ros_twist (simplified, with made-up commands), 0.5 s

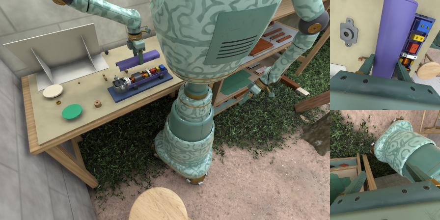R -23 -343 644, 11 44 -89, -53 78 32, 110. L 280 223 878, -1 1 -100, -98 -22 0, 57. Base. Camera -528 354 1408, 60 -21 -77, -34 -94 -1

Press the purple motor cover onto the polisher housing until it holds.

right_twist: {linear: {x: 0.000, y: 0.000, z: 0.000}, angular: {x: 0.00, y: 0.00, z: 0.00}}
right_gripper: {position: 0.110}
left_twist: {linear: {x: -0.045, y: -0.012, z: -0.002}, angular: {x: -0.03, y: 0.10, z: 0.00}}
left_gripper: {position: 0.046}
cmd_vel: {linear: {x: 0.000, y: 0.000}, angular: {z: 0.000}}
